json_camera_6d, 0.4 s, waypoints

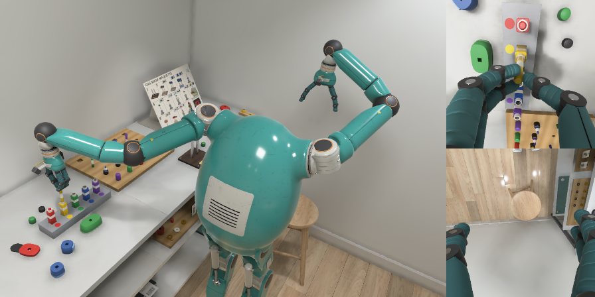R 406 -194 1582, -10 83 55, -85 -36 39, 126, tips 0 -75 146, 12 74 147, -12 74 147. L -618 140 1401, -5 83 55, -86 -32 39, 2, tips 0 11 145, 12 -8 146, -12 -9 147. Base. Camera 1896, 9 -83 -55
{"right": {"position": [0.406, -0.194, 1.582], "rotation": [-0.522, 0.426, -0.739, -0.848, -0.356, 0.393], "gripper": 0.126, "thumb": [0.000, -0.075, 0.146], "index": [0.012, 0.074, 0.147], "middle": [-0.012, 0.074, 0.147]}, "left": {"position": [-0.618, 0.140, 1.401], "rotation": [-0.503, 0.459, -0.733, -0.863, -0.315, 0.395], "gripper": 0.002, "thumb": [0.000, 0.011, 0.145], "index": [0.012, -0.008, 0.146], "middle": [-0.012, -0.009, 0.147]}, "base": [0.000, 0.000, 0.000]}

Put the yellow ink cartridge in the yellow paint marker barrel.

{"right": {"position": [0.406, -0.194, 1.582], "rotation": [-0.522, 0.426, -0.739, -0.848, -0.357, 0.393], "gripper": 0.126, "thumb": [0.000, -0.075, 0.146], "index": [0.012, 0.074, 0.147], "middle": [-0.012, 0.074, 0.147]}, "left": {"position": [-0.622, 0.174, 1.423], "rotation": [-0.503, 0.459, -0.733, -0.863, -0.316, 0.395], "gripper": 0.001, "thumb": [0.000, 0.010, 0.144], "index": [0.012, -0.008, 0.146], "middle": [-0.012, -0.008, 0.146]}, "base": [0.000, 0.000, 0.000]}
